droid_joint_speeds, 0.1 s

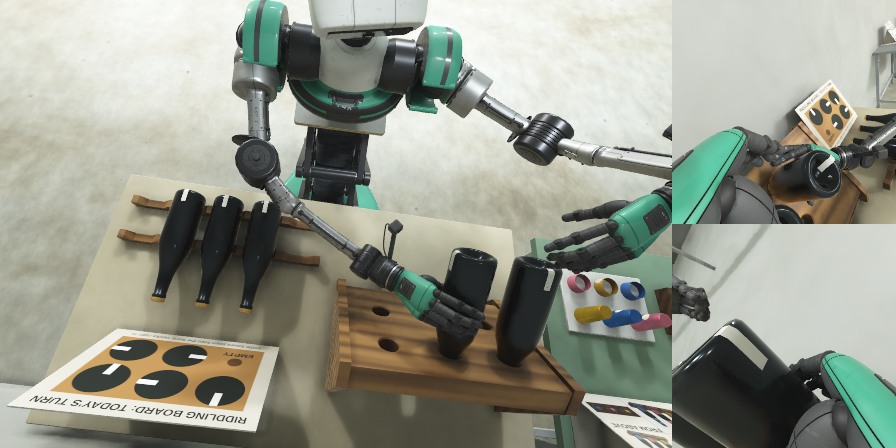R joints 85 -2 -92 58 85 31 32, 612 277 302, 18 97 -14, 60 0 80, 96, tips 15 -12 123, 21 104 125, 4 105 126, -13 105 122, -27 100 104. L joints 89 59 -22 63 109 -106 -18, 503 391 454, -6 -49 -87, -73 61 -29, 96, tips 15 11 123, 21 -105 125, 4 -105 126, -12 -106 122, -28 -102 104. Torso joints 205. Base. Camera 750 -36 950, -40 6 -92, -8 99 10

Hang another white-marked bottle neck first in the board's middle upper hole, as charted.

[-0.16, 0.41, 0.36, 0.81, 0.42, -0.25, -0.78, 0.00, 0.000, 0.000, 0.000, 0.000, 0.000, 0.000, 0.000, 0.000, 0.000, 0.000, 0.000, 0.000, 0.000, 0.000, 0.000, -0.58, 0.07, 0.19, 0.82, 0.21, 0.40, 0.20, 0.00, 0.000, 0.000, 0.000, 0.000, 0.000, 0.000, 0.000, 0.000, 0.000, 0.000, 0.000, 0.000, 0.000, 0.000, 0.000, 0.000, 0.000, 0.000, 0.00]
